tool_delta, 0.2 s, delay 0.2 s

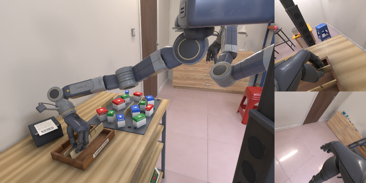R 463 201 972, 0 100 0, 2 0 100, 96, tips 15 -12 123, 21 106 124, 4 106 125, -13 107 122, -28 104 102. L -259 423 480, -6 95 -32, -93 6 35, 0, tips 15 -40 124, 24 -53 125, 6 -54 125, -10 -43 56, -22 -42 51. Base. Camera 1259, -2 37 93, 100 5 0

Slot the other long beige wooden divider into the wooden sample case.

R500500500500500500500 L496500507500503500500t499490496i499504498m500505497r500500499l500500500 B500500500
